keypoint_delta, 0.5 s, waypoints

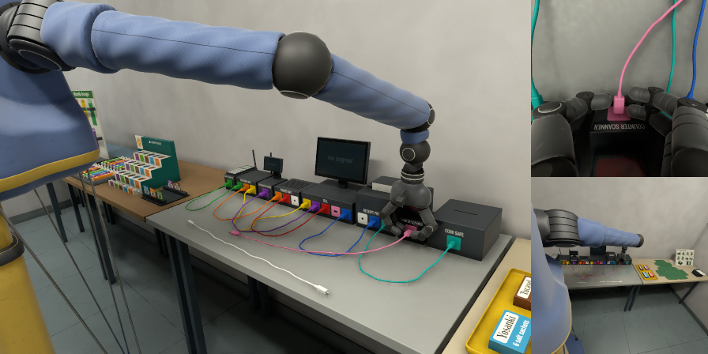R 371 535 974, -3 100 8, -70 -8 71, 24, tips 0 -24 158, 15 23 160, -15 23 160. Base. Camera 570, -3 31 95, 100 9 0

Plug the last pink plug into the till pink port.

R440470501500499505500501491t500500500i500500500m500499500 B500500500
